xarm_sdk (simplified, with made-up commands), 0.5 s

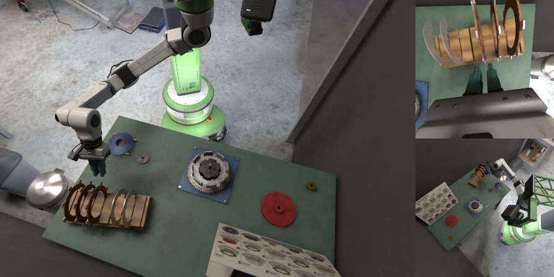R 716 -475 159, 46 -15 -87, -33 -95 -1, 16. Base. Camera 1136 -158 970, -49 13 -86, 24 97 1
arm.set_servo_cartesian([715.9, -475.0, 158.7, -179.5, -29.1, -19.2])
arm.set_gripper_position(141)
base.move(0.0, 0.0, 0.0)

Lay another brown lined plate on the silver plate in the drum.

arm.set_servo_cartesian([719.3, -474.7, 152.4, -179.5, -29.1, -19.3])
